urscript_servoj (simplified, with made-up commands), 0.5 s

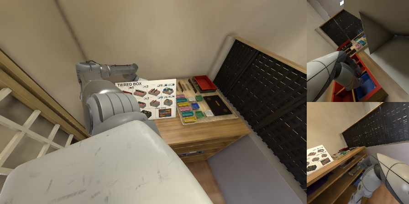R joints -60 5 10 138 91 -68 -27, 138 -165 56, 0 85 -52, 99 8 14, 104, tips 9 -10 133, 25 112 135, 6 113 135, -11 113 131. L joints -30 76 8 76 136 -46 -80, 336 725 52, 16 -9 -98, -90 39 -18, 12, tips 16 -37 134, 24 -66 136, 6 -64 135, -11 -43 71. Torso joints 848. Base. Head 64 48. Camera 84 73 695, 29 60 -75, 90 -43 0
right: servoj([-1.0386, 0.0910, 0.1670, 2.4024, 1.5910, -1.1881, -0.4774])
right: rq_move(0)
right: set_thumb([0.009, -0.010, 0.133])
right: set_index([0.025, 0.112, 0.135])
right: set_middle([0.006, 0.113, 0.135])
right: set_ring([-0.011, 0.113, 0.131])
left: servoj([-0.5194, 1.3237, 0.1415, 1.3232, 2.3818, -0.8103, -1.3917])
left: rq_move(224)
left: set_thumb([0.016, -0.037, 0.134])
left: set_index([0.024, -0.066, 0.136])
left: set_middle([0.006, -0.064, 0.135])
left: set_ring([-0.011, -0.043, 0.071])
set_torso([0.848])
set_base([0.000, 0.000, 0.0000])
set_head([1.1217, 0.8440])

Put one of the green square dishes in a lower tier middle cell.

right: servoj([-1.0381, 0.0914, 0.1678, 2.4010, 1.5923, -1.1883, -0.4782])
right: set_middle([0.007, 0.113, 0.135])
left: servoj([-0.5883, 1.3725, 0.1965, 1.3739, 2.4112, -0.7973, -1.3585])
left: rq_move(222)
left: set_thumb([0.016, -0.036, 0.134])
left: set_index([0.025, -0.065, 0.136])
left: set_middle([0.007, -0.065, 0.135])
set_base([0.000, 0.000, 0.0002])
